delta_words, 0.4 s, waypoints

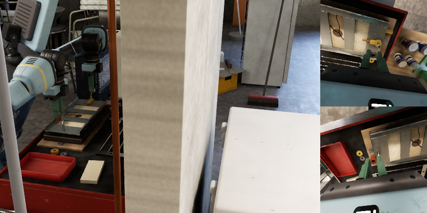R -373 663 1431, 0 100 0, 22 0 98, 19. L -286 673 1719, -1 100 -1, 22 1 98, 19. Base. Camera 798, 1 40 91, 100 -1 0

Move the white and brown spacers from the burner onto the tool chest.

R left 37 down 31 near 61 tipaway 0 close 5 L right 57 up 1 near 79 tipaway 0 close 5 B500500500
